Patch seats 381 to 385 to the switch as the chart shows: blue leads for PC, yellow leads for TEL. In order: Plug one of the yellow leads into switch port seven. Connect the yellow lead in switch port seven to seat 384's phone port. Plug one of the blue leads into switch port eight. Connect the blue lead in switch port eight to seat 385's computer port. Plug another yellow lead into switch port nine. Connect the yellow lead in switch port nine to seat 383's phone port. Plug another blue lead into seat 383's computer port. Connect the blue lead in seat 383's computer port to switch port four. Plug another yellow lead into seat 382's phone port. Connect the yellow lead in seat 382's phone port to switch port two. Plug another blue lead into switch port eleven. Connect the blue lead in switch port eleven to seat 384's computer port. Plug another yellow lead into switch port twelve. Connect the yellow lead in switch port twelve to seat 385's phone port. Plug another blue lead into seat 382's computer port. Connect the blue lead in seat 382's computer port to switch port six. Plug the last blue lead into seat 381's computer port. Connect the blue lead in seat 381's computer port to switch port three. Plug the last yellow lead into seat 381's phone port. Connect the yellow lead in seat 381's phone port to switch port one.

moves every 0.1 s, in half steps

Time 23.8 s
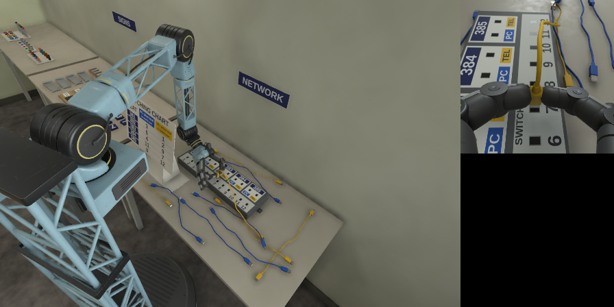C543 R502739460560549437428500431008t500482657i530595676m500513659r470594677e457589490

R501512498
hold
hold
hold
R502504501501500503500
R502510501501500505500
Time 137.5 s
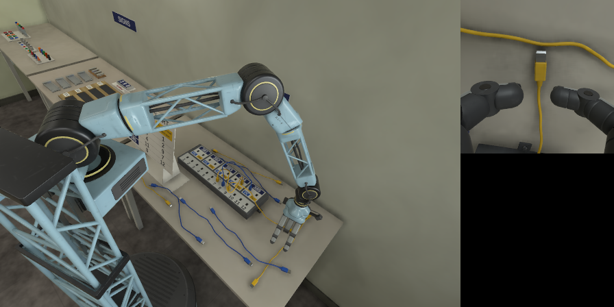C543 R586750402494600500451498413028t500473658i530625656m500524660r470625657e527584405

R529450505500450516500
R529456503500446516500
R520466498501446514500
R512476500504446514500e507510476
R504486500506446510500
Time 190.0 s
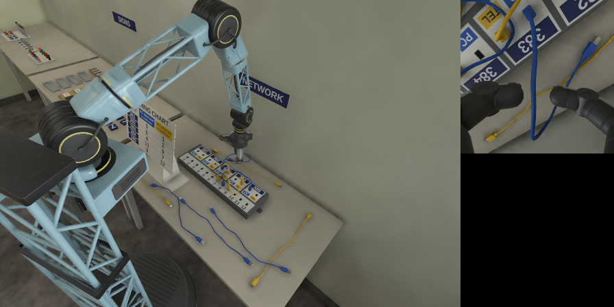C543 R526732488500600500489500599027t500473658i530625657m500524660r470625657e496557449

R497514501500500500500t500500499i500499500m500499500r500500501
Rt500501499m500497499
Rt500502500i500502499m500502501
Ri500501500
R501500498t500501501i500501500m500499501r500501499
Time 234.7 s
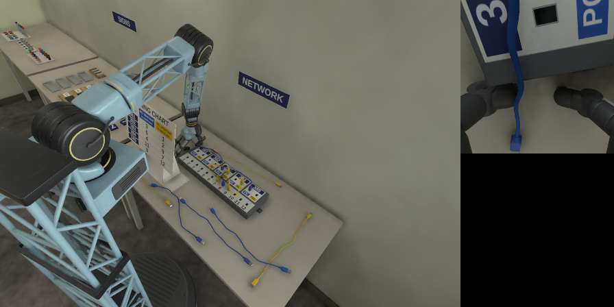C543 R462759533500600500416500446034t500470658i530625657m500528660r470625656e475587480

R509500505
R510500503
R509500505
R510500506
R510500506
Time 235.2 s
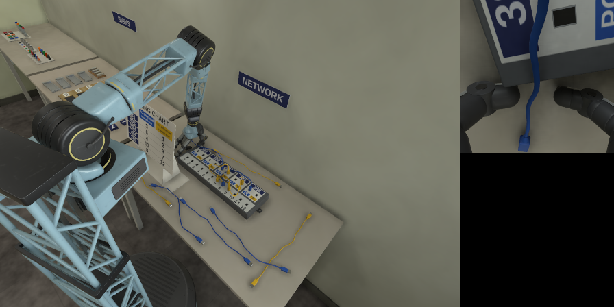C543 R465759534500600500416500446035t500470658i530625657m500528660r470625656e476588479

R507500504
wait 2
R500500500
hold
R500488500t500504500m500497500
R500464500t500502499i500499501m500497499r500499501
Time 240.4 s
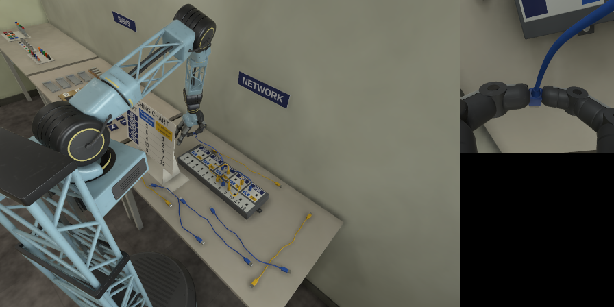C543 R465737537500600506415504448009t500481657i530608669m500513659r470607670e475569474

R548472414465496465500t500513493i500492505m500478487r500492505e439460522
R550478414465498465500t500514492i500492504m500476485r500493504e436472527
R550484411466498466500i500493504
R550486411466498466500i500494503
R546488409465496465500r500498500
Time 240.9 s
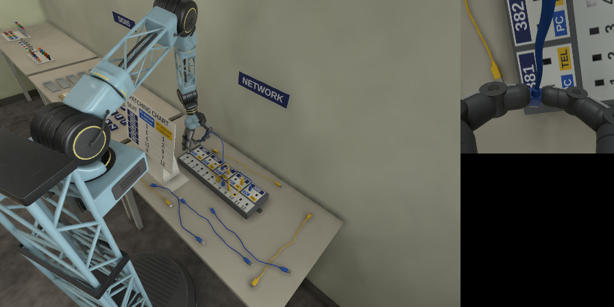C543 R479731513529593478418512443008t500481657i530597676m500513659r470598675e460561480

R540490408461494468500
R527498402456492472500r500498500
R515508400450492478500
R499522402447490483500
R487534411451492488500
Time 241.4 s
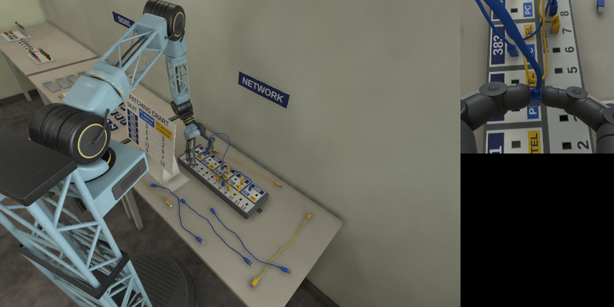C543 R485731488549571449425504434008t500482657i530595676m500513659r470595676e449571489

R478544443470494492500
R478548478487498495500
R487532495t500513493i500499500m500478487r500499501
R497514498t500510495i500497501m500483490r500496502
Rt500507497i500496501m500488494
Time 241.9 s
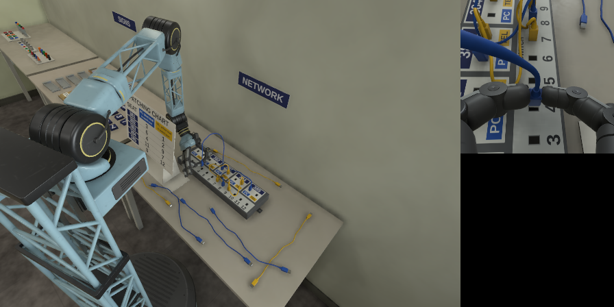C543 R481739480553561441427498432008t500481657i530594677m500513659r470594676e445584494

Rt500506497i500498501m500489494r500498501
Ri500501500
R497500501r500502499
R497506501499498502500
R498512499498494503500
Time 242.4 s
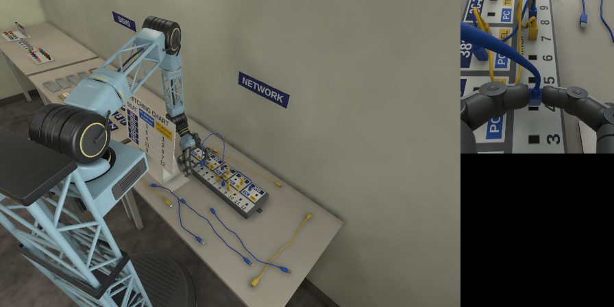C543 R481740480553561441427497431009t500481657i530594677m500513660r470593677e445585494

R498514499496494502500
R499510497
R501508498
R503508499
R501510498
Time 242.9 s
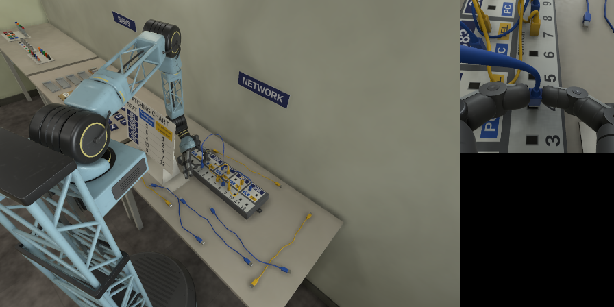C543 R481743480554560442429496430009t500481657i530594677m500513660r470594676e444588495

R500508500
R500506500t500507497i500501499m500488493r500501500
Rt500506497m500489494e508504498
Rt500507497m500488494
Rt500509496m500485492
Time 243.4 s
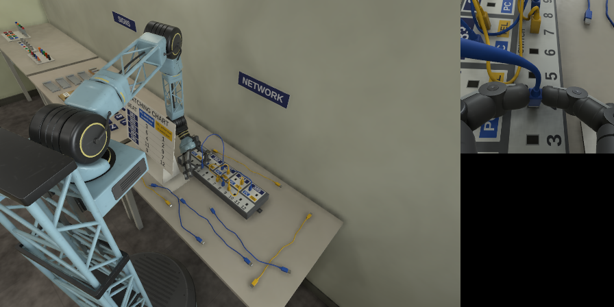C543 R481744480554561442429496430009t500481657i530594676m500513659r470595676e445589494

Rt500510495m500483490
Rt500513493m500479487
R501504498t500514492m500477485
R499508497t500515492
R498510499m500477485
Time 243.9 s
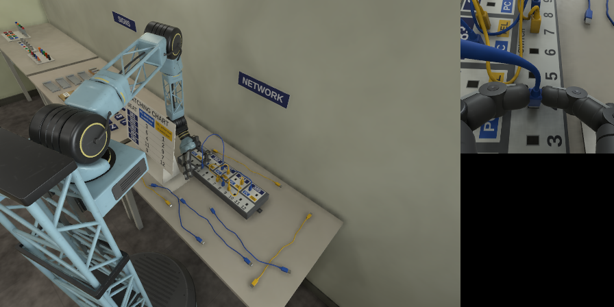C543 R481744480554561442429496430008t500481657i530595676m500512659r470595676e445589494

hold
R499506497
R498506499
hold
hold
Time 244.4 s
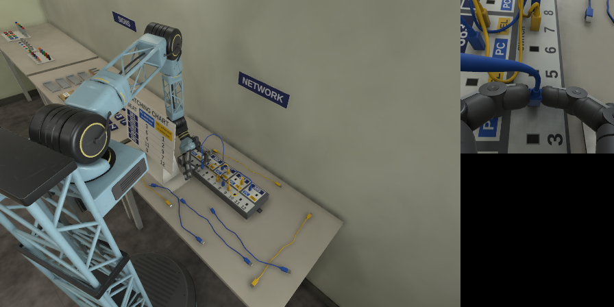C543 R481745480554561442429496430008t500481657i530595676m500512659r470595676e445590495

hold
R499506497
R499508497
hold
R499508497
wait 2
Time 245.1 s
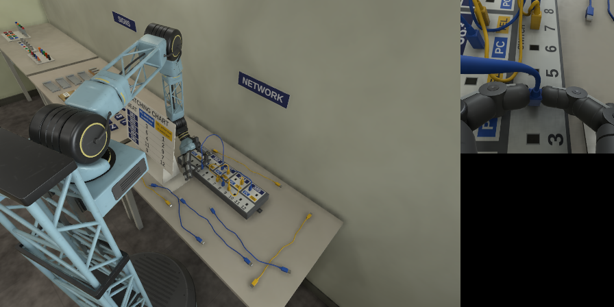C543 R481746480554561442429496430008t500481657i530595676m500512659r470595676e445591495

R501504498
Rt500508496m500487493
R501500498t500499500m500499500
Rm500500501
R502500497t500499500m500501500
R502492497
R503478499t500499500m500501499
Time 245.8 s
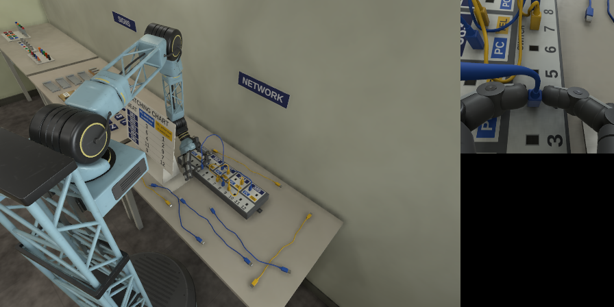C543 R481745480554560442429496430012t500479657i530595676m500514660r470595676e445590495

R503470502t500497499m500503499
R503472502
R504480500t500498500i500512494m500504500r500512494
Rt500501501i500517491m500503501r500517491
R500498500i500517490r500521487
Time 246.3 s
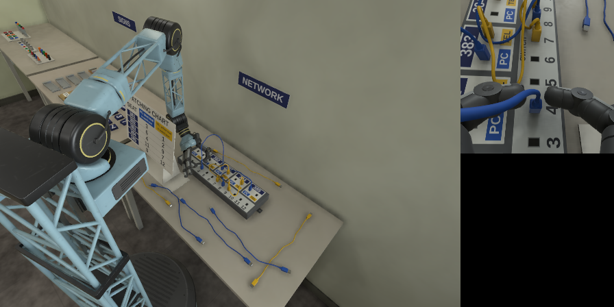C543 R482739480554561442429496430018t500477657i530604672m500518659r470604672e446585494

Ri500516489r500518487
Ri500513490
Rt500504500i500512491m500497500r500509492
Rt500505500m500495500
hold
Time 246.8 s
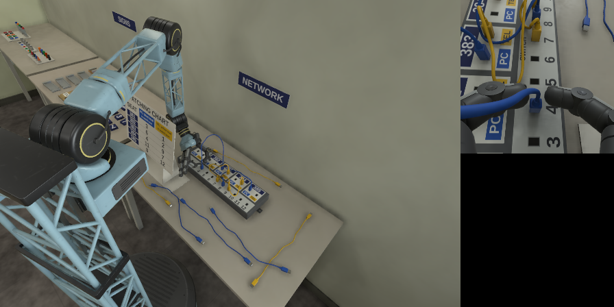C543 R482740480554561442429496430013t500480657i530624657m500517660r470623658e446585494

Rt500504500m500495500
Rt500503500m500495500
Rt500503500m500495500
Rt500504500m500495500
Rt500504500m500495500
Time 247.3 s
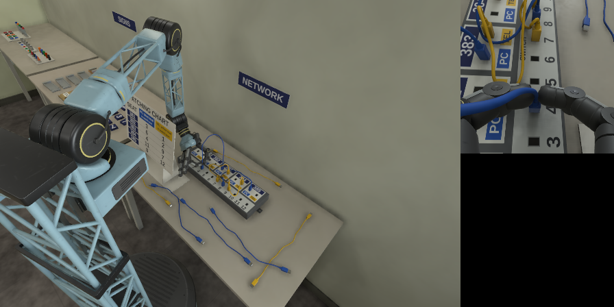C543 R482740480554560442429496430002t500485658i530625657m500510660r470624657e446585494

Rt500504500m500495500
Rt500505500m500499500
Rt500504497i500498501m500492496r500499502
Rt500509494i500495504m500485491r500496504
Rt500512492i500492506m500479487r500493506
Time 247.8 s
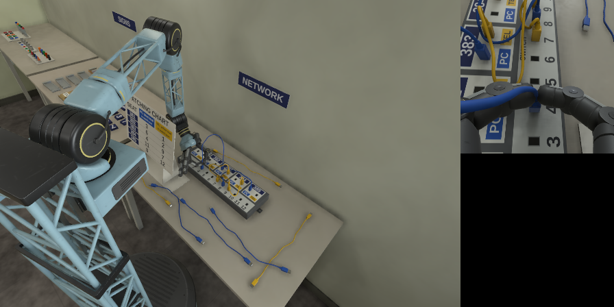C543 R482739480554561442429496430000t500487658i530622659m500509660r470624658e446585494

Ri500492506r500493506
Ri500492506r500492506
Rt500508495i500492506m500487492r500492506
Rt500505498i500492505m500492496r500492506
Rt500502499i500492505m500496498r500492505
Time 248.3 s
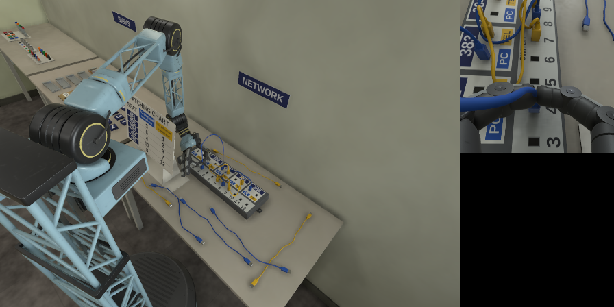C543 R482740480554560442429496430000t500488657i530611668m500507660r470612667e446585494

Ri500492505m500495498r500493504
Rt500503498i500497502r500497502
R501502498t500504498m500493497r500498501
R501508498i500499500m500493496r500497501
R501512498t500505498i500497501m500492496r500496502
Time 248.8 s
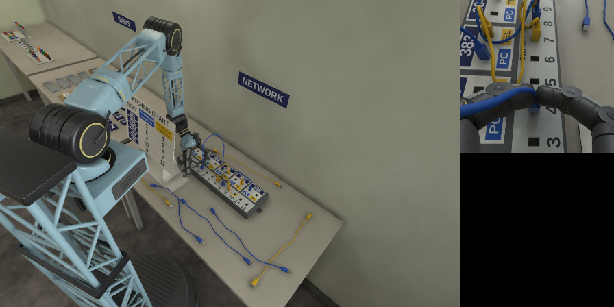C543 R482740480554560442429496430000t500487658i530604671m500507660r470605671e446585494

R500516500t500503498i500499500m500495497r500499501
R501520498i500503499m500494497r500503499
R501522498t500504498i500505498m500493497r500504498
R501522498i500505498r500504498
Rm500491498r500503498
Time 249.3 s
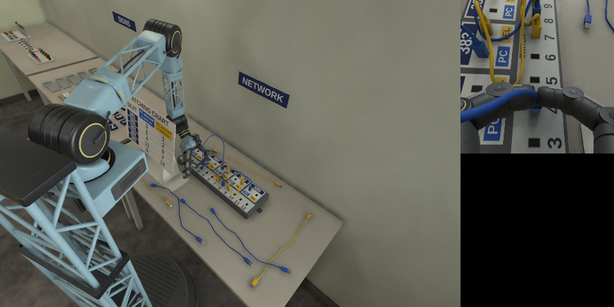C543 R482742480554561442429496430000t500488656i530607670m500509658r470607670e446587494

R500520500t500505499i500501499m500490497
Rm500489497
Rt500506499r500499500
Ri500499500m500488497
R499512502i500498501m500487496r500498501
R499506502t500507498i500498502m500486495r500498501
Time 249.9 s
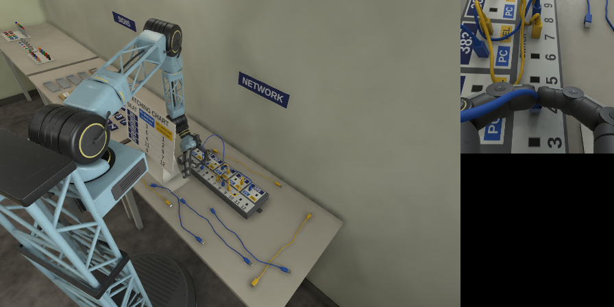C543 R482741480554561442429496430000t500488656i530607670m500509658r470607670e446586494

R499502502i500497502r500497502
R499500502t500508497i500497502m500485494r500497502
R500500500t500508496i500496502m500485493r500497502
Rt500509496i500497502m500484492r500497502
Rt500509495i500496502m500484491r500496502
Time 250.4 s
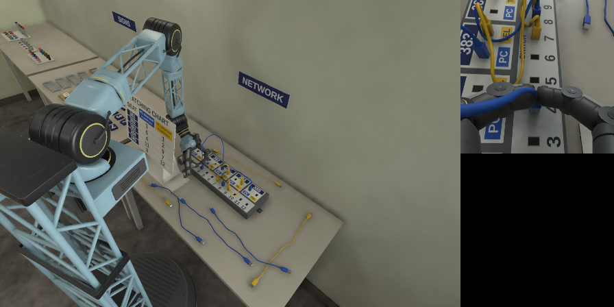C543 R482740480554561442429496430000t500488657i530603673m500508659r470603672e445586494

Ri500496502m500483491r500496502
Rt500509495
Rt500505496i500504498m500489493r500504498
Rt500496499i500515491m500502498r500515491
Rt500489501i500520487m500512501r500516490
Rt500488502i500518487m500515502r500516489
Rt500489502i500513490m500514502r500513490
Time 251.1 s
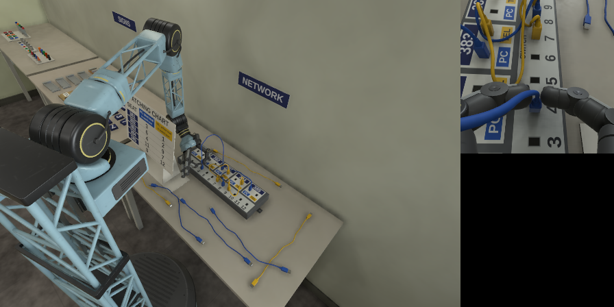C543 R482741480554561442429496430013t500481657i530618663m500516659r470616664e445586494

Rt500495501m500507501
Rm500501500
Rr500502498
Rt500501500
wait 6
R500498500
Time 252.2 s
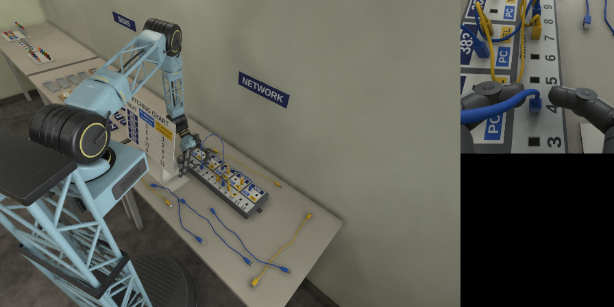C543 R482741480554560442429496430023t500476658i530625657m500522660r470625657e445586494

R500496500t500503499i500499501m500495498r500498502
R497494501t500501500i500499500m500498500r500499500
R497494501t500502499m500496498r500499501
Rt500506497i500497503m500491496r500495504
Rt500500499i500503497m500499500r500501499
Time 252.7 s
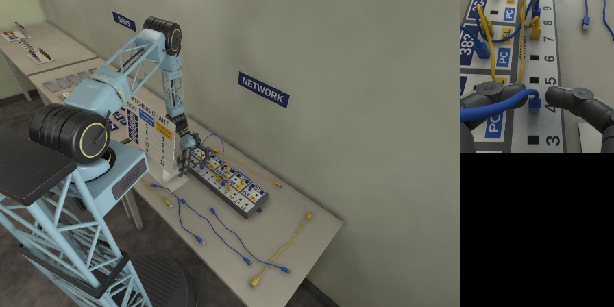C543 R482740480554561442429496430015t500479657i530620661m500517658r470623658e445585494

Rt500500501m500503502
Rt500498502m500505503
Rt500500501m500500501
Rt500504500m500496500
Rt500506500m500495500r500501500
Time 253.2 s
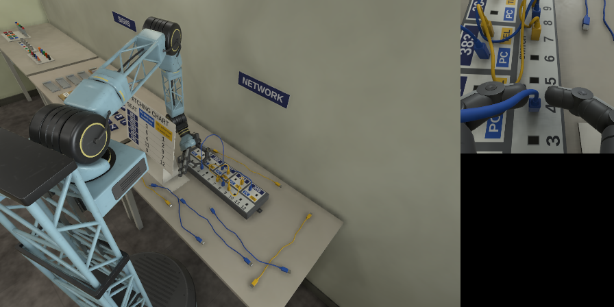C543 R482740480554561442429496430015t500479658i530624657m500517660r470624657e445585494

Rm500495500
Rt500504500m500495500
Rt500503500m500495500
Rt500503500m500495500
Rt500504500m500495500
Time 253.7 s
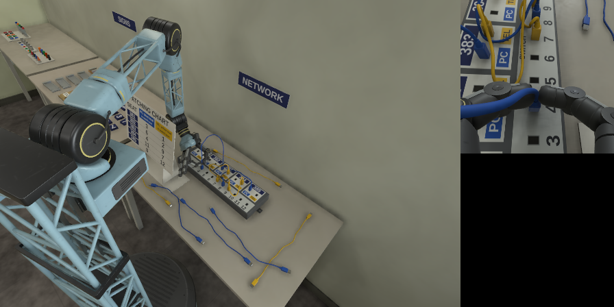C543 R482740480554561442429496430001t500486658i530624657m500510660r470625657e445585494

Rt500504500m500495500
Rt500505500m500499500
Rt500504497i500498502m500492496r500498502
Rt500509494i500494505m500485491r500494505
Rt500512491i500493506m500479486r500493506
Ri500492506m500480487r500492506
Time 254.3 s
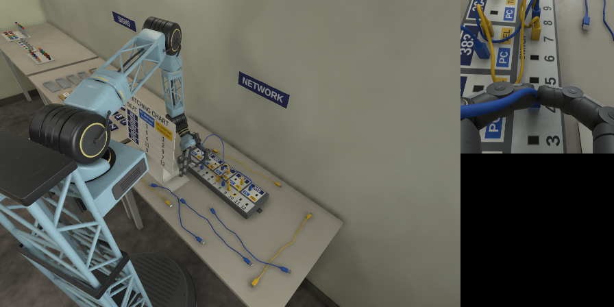C543 R482740480554561442429496430000t500488658i530620661m500508660r470620661e445585494

Rt500511493i500492506m500482488r500492506
Ri500492506m500482489r500492506
R499500502i500492505r500492505
Ri500492505r500492505
Ri500492505r500492505
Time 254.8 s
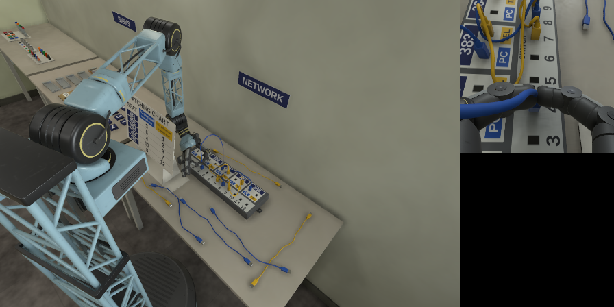C543 R482740480554560442429496430000t500488657i530608669m500507659r470608669e445585494

R500504500t500507496i500492505m500487493r500492505
R500508500t500504498i500492505m500492496r500492505
R500514500t500502499i500493503m500495498r500495503
R500518500i500500499m500496498r500501499
R501522498i500507496r500506496
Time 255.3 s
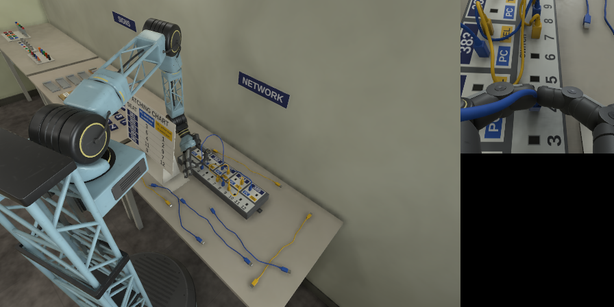C543 R482741481554560442429496430000t500488657i530598675m500508659r470600675e445586494

R501524498i500511494m500495499r500509494
Ri500509495m500493499r500508495
Rt500503500i500506497m500492499r500506496
Rt500504499i500503498m500491498
Rt500505499m500490497r500501499
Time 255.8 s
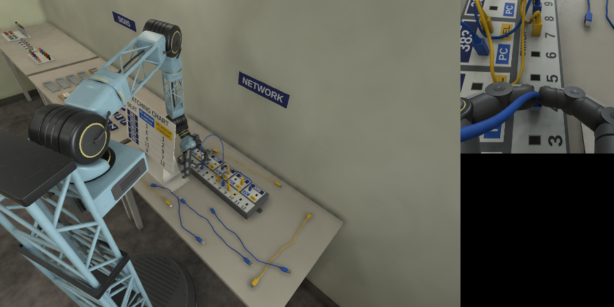C543 R482742480554561442429496430000t500487656i530610668m500510659r470610668e445587494

Ri500499500m500489496
R498512499t500506499i500499501m500488496r500499501
R498508499
R498504499t500507498i500497502m500487495r500497502
R498500499m500486494
R501500498t500508497i500497502m500485493r500496502
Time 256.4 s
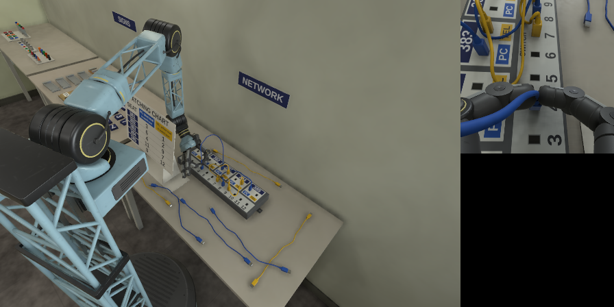C543 R482741481554561442429496430000t500487657i530607670m500510660r470608669e445586494

R501500498t500508496i500497502m500485492r500496502
Rt500509495i500496502m500484491r500496502
Rr500496502
Rt500510495i500497501m500483490r500497502
Rt500508496i500501500m500486492r500500501
Rt500500498i500510494m500496496r500509495
Rt500492501i500519488m500508499r500516489
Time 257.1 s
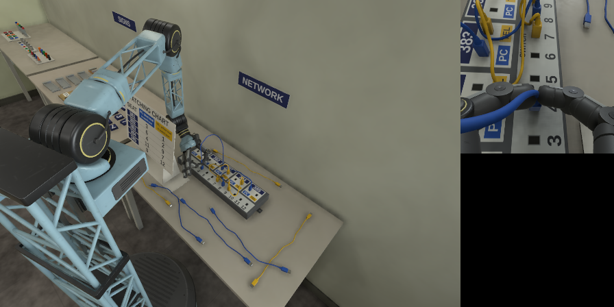C543 R482741480554561442429496430000t500487657i530605671m500509660r470604672e445586494

Rt500489502m500512500r500516489
Rt500489502i500513490m500513500r500514490
Rt500493500m500508501r500509493
Rt500497500i500505496m500503501
hold
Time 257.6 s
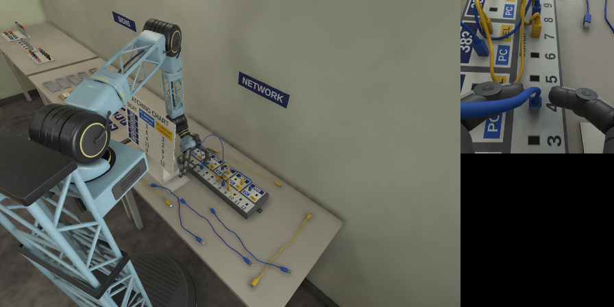C543 R482741480554561442429496430023t500476658i530624658m500522660r470623659e445587494

Rm500499500r500503497
hold
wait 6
R500496507503500499500t500497500m500504500
R501488514504500498500t500493500m500507500
R506476522504500498500t500490500m500510500
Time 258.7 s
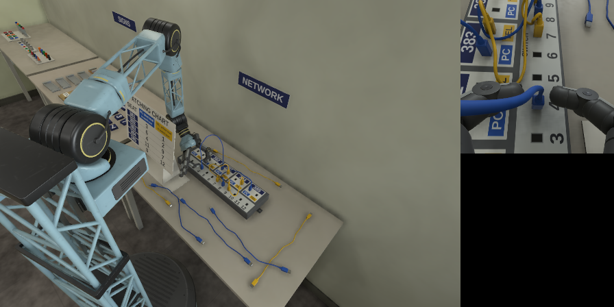C543 R482740482555561443429497430028t500473658i530625657m500525660r470622659e444585494

R507468527504500498500t500489502m500511502
R505460526t500488507m500512507
R500456523501500498500t500489510m500511511
R496462519t500489514m500507513
R493472517t500491512m500509512
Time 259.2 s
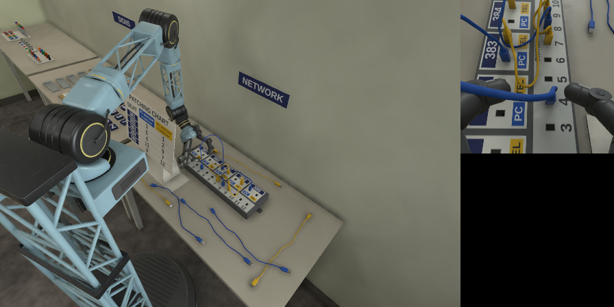C543 R482731488555561444429500430061t500457668i530625657m500542671r470622659e443577493

R492486509500500500500m500506507
Rt500497503
hold
hold
Rt500500499
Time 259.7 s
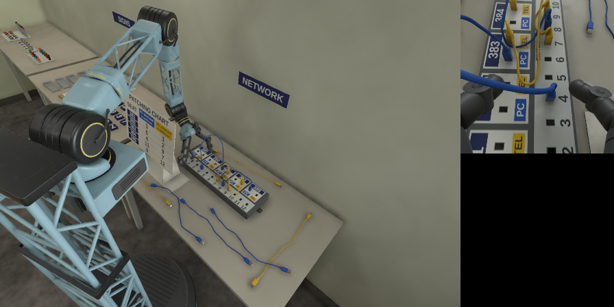C543 R481729489555561444429500430074t500450676i530625657m500548678r470622659e443576492

hold
R500500507502500501500e511502497
R504500516e512498495
R505498531502500504500
R501500542504500505500
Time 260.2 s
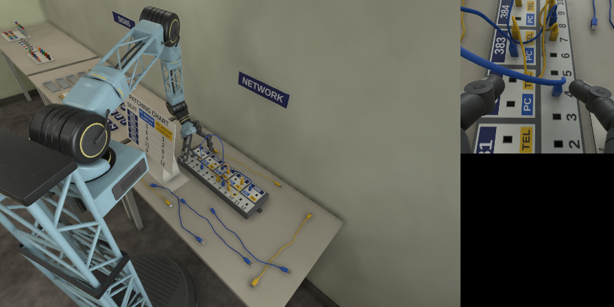C543 R482729494554563445429499430074t500450675i530625657m500548678r470622659e445576492

R492500549505502503500
R484500546505502503500
R477500544506500506500
R473500542506498506500
R475500534504500505500
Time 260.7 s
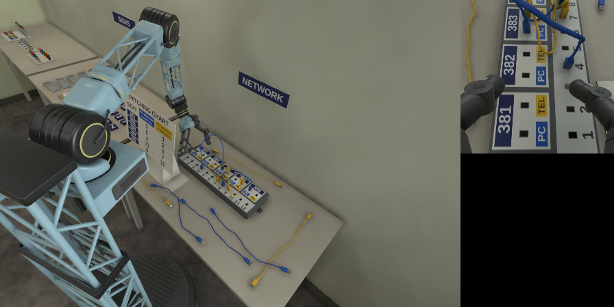C543 R477729506551568448429500430074t500450675i530625657m500548678r470622659e444577492

R478500526504500505500
R485500514
R494500506
R499500502
hold
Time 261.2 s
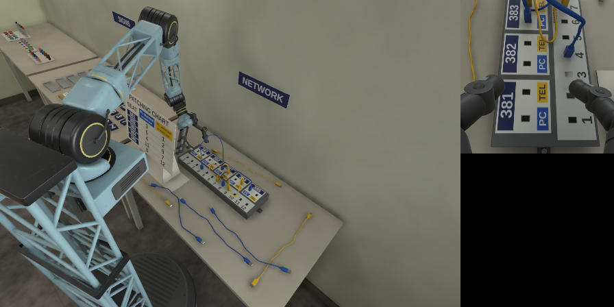C543 R474729509550569448429500430074t500450675i530625657m500548678r470622659e443577493

hold
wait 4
R501500498t500486500i500495505m500512500
Rt500485500i500490508
Ri500490508m500512500
Rt500490500i500489508m500511500
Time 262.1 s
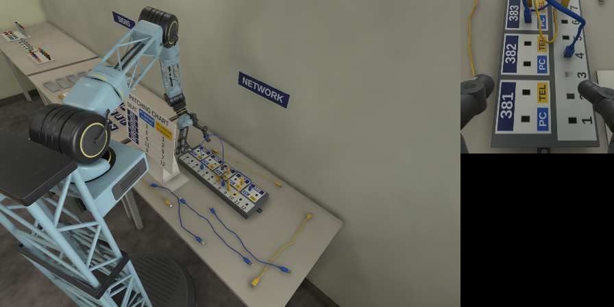C543 R474729509550569448429500430099t500437676i530616664m500560678r470622659e443577493

Rt500492500i500489507m500509500
Rt500493500i500489507m500508500
Rt500493500i500491506m500506500
Rt500494500i500492504
hold
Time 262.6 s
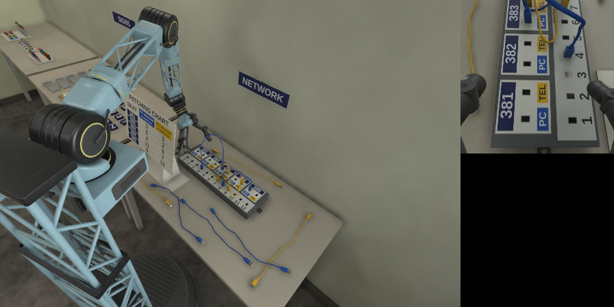C543 R474729509550569448429500430119t500428676i530601674m500570678r470622659e443577493

Rt500498500i500497501
Ri500496501
Ri500495502
hold
Rt500501500i500495502
Rt500502500
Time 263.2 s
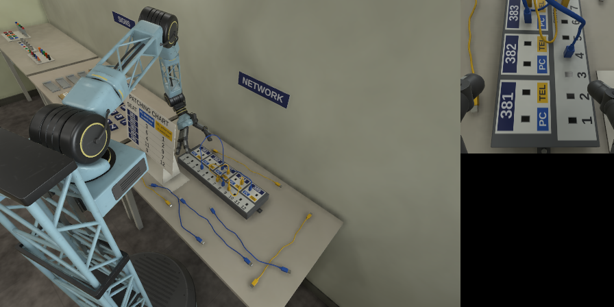C543 R474729509550569448429500430120t500427676i530593676m500570678r470622659e443577493

Ri500496501
Rt500502500i500497501
Ri500497500r500504496
Ri500497500
Ri500497500
R508498502504506498500t500499500i500496501
R519494507512514495500i500495501
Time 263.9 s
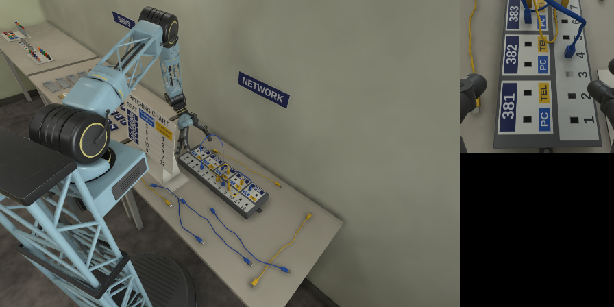C543 R475729509550570448427502432118t500429676i530586678m500570678r470622659e443577493

R537490512521526492500i500495501
R552488514529536489500t500499500
R559486518535542488500t500499500i500496500
R563486518535544488500i500496500
R566486518535544488500i500496500
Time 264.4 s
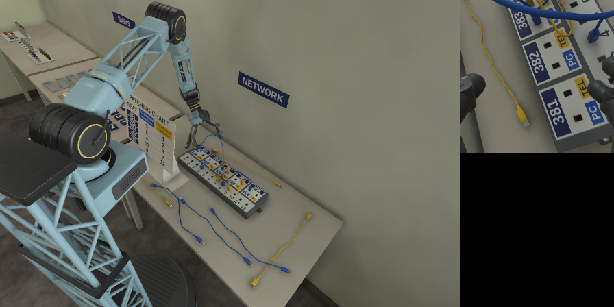C543 R489726514540579453410525465119t500428676i530579678m500570678r470622659e451572488

R569486517535544488500i500496500
R567488516535544488500i500496500
R567490512535544488500i500496500
R566496511536544491500i500496500
R562504509536544491500i500496500
